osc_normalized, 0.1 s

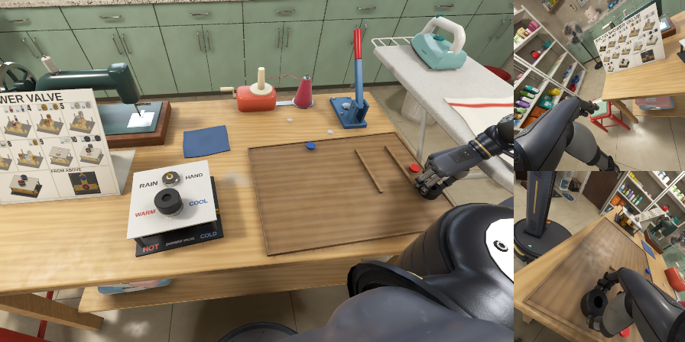R 212 -677 38, 0 0 -100, 39 92 0, 43, tips 15 17 124, 24 75 125, 7 75 125, -10 40 60, -21 40 54. L 291 465 314, 0 0 -100, -98 -18 0, 96, tips 15 12 123, 21 -106 124, 4 -106 125, -13 -107 122, -28 -104 102. Base. Head -30 50. Camera 117 -39 592, 56 -32 -77, -50 -87 0

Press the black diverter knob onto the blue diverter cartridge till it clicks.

[0.000, 0.002, 0.039, 0.000, 0.000, 0.000, 0.42, 0.000, 0.000, 0.000, 0.000, 0.000, 0.000, 0.000, 0.000, 0.000, 0.000, 0.000, 0.000, 0.000, 0.000, 0.000, 0.000, 0.000, 0.000, 0.000, 0.000, 0.000, -1.00, 0.000, 0.000, 0.000, 0.000, 0.000, 0.000, 0.000, 0.000, 0.000, 0.000, 0.000, 0.000, 0.000, 0.000, 0.000, 0.000, 0.000, 0.000, 0.000, 0.000]
